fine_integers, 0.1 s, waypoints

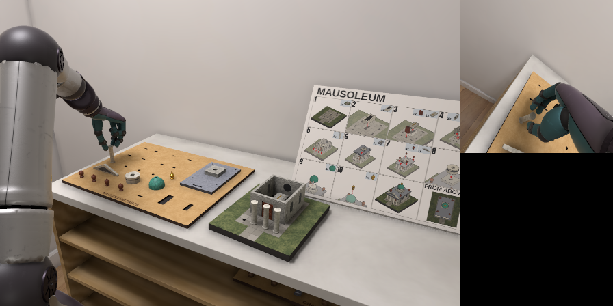R 580 371 74, 0 0 -100, 100 -1 0, 21, tips 14 29 125, 24 64 126, 6 65 125, -10 40 66, -21 39 60. Base. Camera -121 -458 486, 79 46 -40, 50 -86 0
58039,37111,7401,22246,22130,15,2085,1447,2865,12471,2367,6439,12552,610,6462,12509,-972,3987,6615,-2102,3888,5959,0,0,0

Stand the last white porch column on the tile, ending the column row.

58031,37129,6445,22315,22125,39,2060,1462,2843,12469,2347,6386,12548,607,6448,12506,-977,3983,6604,-2075,3882,5963,11,12,1
